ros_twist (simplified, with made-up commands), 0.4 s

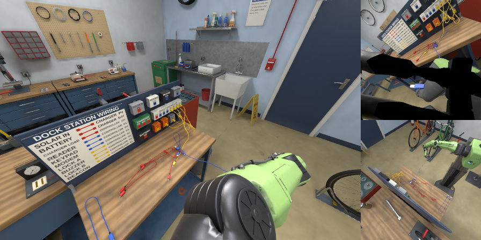R -33 -505 140, 20 91 -36, 94 -28 -19, 1, tips 15 37 123, 16 60 125, 6 45 62, -10 44 55. Base. Head -60 36. Camera 94 -76 741, 41 -70 -58, -86 -50 0

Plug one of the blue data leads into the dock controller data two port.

twist: {linear: {x: 0.000, y: 0.000, z: 0.000}, angular: {x: 0.00, y: 0.00, z: 0.00}}
gripper: {position: 0.000}
thumb: {thumb_x: 0.000, thumb_y: 0.000, thumb_z: 0.000}
index: {index_x: 0.000, index_y: 0.000, index_z: 0.000}
middle: {middle_x: 0.000, middle_y: 0.000, middle_z: 0.000}
ring: {ring_x: 0.000, ring_y: 0.000, ring_z: 0.000}
cmd_vel: {linear: {x: 0.000, y: 0.000}, angular: {z: 0.059}}
head: {pan: 0.00, tilt: 0.00}
